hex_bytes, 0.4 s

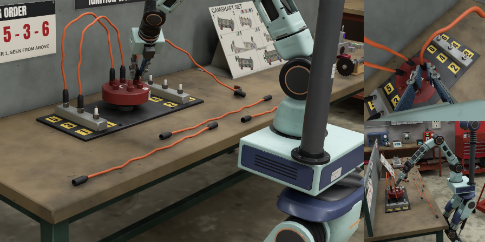R -116 529 1871, -20 81 56, 94 0 33, 17. Base. Camera 659, 2 35 94, 100 -5 0

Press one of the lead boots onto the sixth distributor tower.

8048007FA800800800CC2800800800
